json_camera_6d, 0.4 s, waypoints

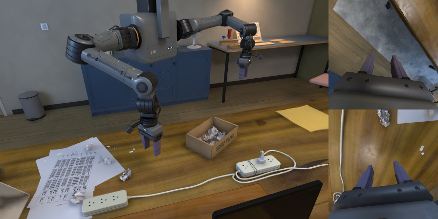R -52 164 862, 5 89 45, -70 -29 65, 57. L 525 -223 1375, 4 89 45, -65 37 -67, 45. Base. Camera 624, -4 -89 -45
{"right": {"position": [-0.052, 0.164, 0.862], "rotation": [-0.714, 0.347, -0.608, -0.699, -0.294, 0.652], "gripper": 0.057}, "left": {"position": [0.525, -0.223, 1.375], "rotation": [0.761, 0.263, -0.593, -0.647, 0.367, -0.668], "gripper": 0.045}, "base": [0.000, 0.000, 0.000]}

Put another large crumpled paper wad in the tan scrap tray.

{"right": {"position": [-0.158, 0.236, 0.822], "rotation": [-0.723, 0.344, -0.599, -0.689, -0.298, 0.660], "gripper": 0.057}, "left": {"position": [0.525, -0.223, 1.375], "rotation": [0.761, 0.264, -0.593, -0.647, 0.368, -0.667], "gripper": 0.045}, "base": [0.000, 0.000, 0.000]}
